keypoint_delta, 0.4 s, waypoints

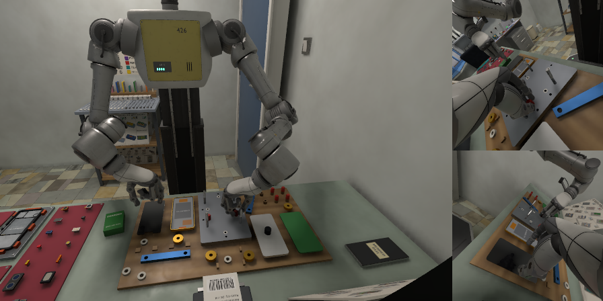R -246 464 566, 2 100 0, 100 -2 9, 33, tips 13 16 134, 16 85 136, 6 47 80, -11 43 71. L 38 494 554, -4 100 2, 98 4 -19, 5, tips 17 -40 134, 26 -62 136, 6 -61 135, -11 -47 60. Base. Camera 544, 0 45 89, 100 -1 0

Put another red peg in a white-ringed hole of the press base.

R500500500505500500496500500t500500500i500499499m500500500r500500500 L500502500495500501505500499t498491497i499505498m500503499r500501500 B500500500
